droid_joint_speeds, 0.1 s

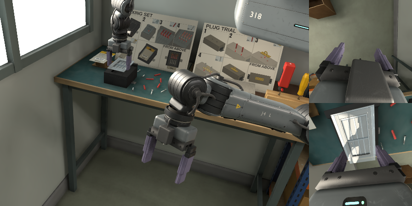R joints 31 112 -104 100 -18 9 59, 57 -670 96, -1 -1 -100, -39 92 0, 86. L joints 27 -5 -48 87 22 -100 26, 512 -45 165, 27 3 -96, 1 -100 -3, 94. Torso joints 541. Base. Camera 964 244 659, -69 -52 -51, -64 76 10

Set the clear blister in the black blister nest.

[0.00, 0.00, 0.00, 0.00, 0.00, 0.00, 0.00, 0.10, 0.00, 0.00, 0.00, 0.00, 0.00, 0.00, 0.00, 0.00, 0.000, 0.000, 0.000, 0.00]
